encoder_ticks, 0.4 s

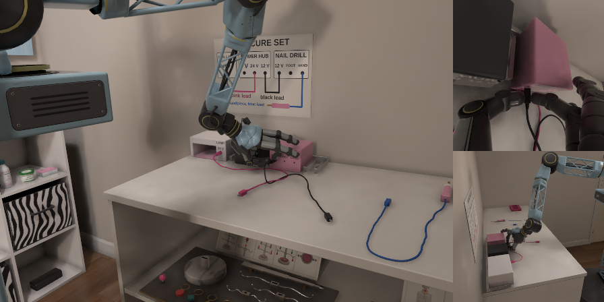R joints 15 77 39 98 46 -64 -3, 862 58 41, 66 -37 -65, 13 -80 58, 9, tips 0 -19 158, 30 94 176, 0 13 160, -30 94 176. Torso joints 657. Base. Camera -128 -655 420, 70 66 -27, 68 -73 -4
2219,2920,2488,3163,2570,1315,2012,9,0,-19,158,30,94,176,0,13,160,-30,94,176,657,0,0,2048

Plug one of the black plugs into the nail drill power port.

2224,2899,2494,3196,2582,1299,2022,24,0,-27,157,30,111,167,0,23,160,-30,110,168,657,0,0,2048
